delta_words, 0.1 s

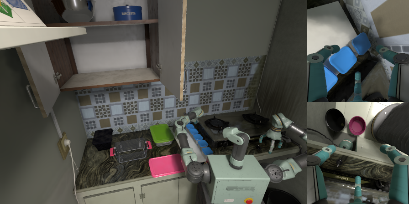R 838 851 927, 0 100 0, -100 0 4, 118, tips 0 -67 147, 58 34 146, -58 34 146. L 333 884 1372, -15 77 62, -17 -64 75, 99, tips 0 57 147, 50 -29 146, -50 -29 147. Base. Camera 1864, -2 43 90, 100 4 0

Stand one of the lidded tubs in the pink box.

R right 0 tipaway 0 close 1t500500500i500500500m500500500 L left 1 down 35 close 10t500495500i496502500m503502500 B500500500
